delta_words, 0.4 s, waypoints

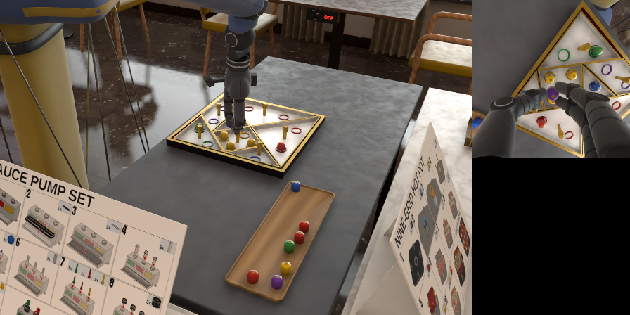R 14 636 1185, -1 99 14, -15 -14 98, 12, tips 0 -18 176, 15 15 178, -15 17 178. Base. Camera 737, 1 53 85, 100 -2 0

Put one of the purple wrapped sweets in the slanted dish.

R left 19 up 1 away 148 tipaway 2 ccw 10 close 12t500507497i500495498m500493498
